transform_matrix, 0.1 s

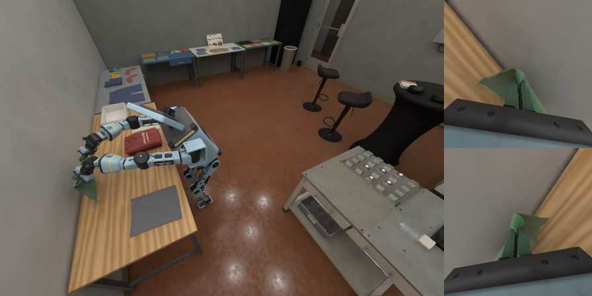R 814 -192 250, 73 -5 -68, -54 -65 -53, 5. L 828 59 253, 73 -4 -68, 41 -77 48, 5. Base. Camera 237 1018 1187, -33 -61 -72, -88 47 0
right matrix: 0.423 -0.539 0.728 0.814 -0.755 -0.654 -0.046 -0.192 0.501 -0.530 -0.684 0.250; gripper: 0.005
left matrix: 0.545 0.410 0.731 0.828 0.631 -0.775 -0.037 0.059 0.552 0.481 -0.681 0.253; gripper: 0.005
base: 0.000 0.000 0.000

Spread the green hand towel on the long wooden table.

right matrix: 0.423 -0.537 0.730 0.813 -0.755 -0.654 -0.044 -0.192 0.501 -0.532 -0.682 0.247; gripper: 0.000
left matrix: 0.544 0.408 0.733 0.827 0.631 -0.775 -0.037 0.059 0.553 0.483 -0.679 0.250; gripper: 0.000
